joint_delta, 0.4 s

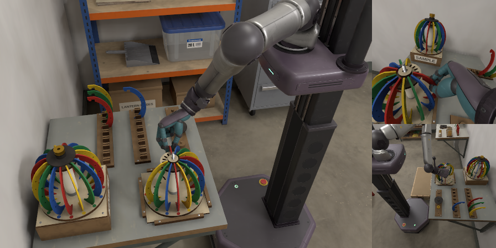R joints -42 83 -34 118 -13 -69 78, 481 117 142, 14 48 -87, 99 -13 9, 0, tips 15 40 124, 25 53 126, 6 55 125, -10 38 59, -21 39 55. Torso joints 921. Base. Camera 593 923 991, -15 -72 -67, -98 19 1

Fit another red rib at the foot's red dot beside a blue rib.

R499498500503503497496500t501512495i498493498m500494497r500501500l500501501
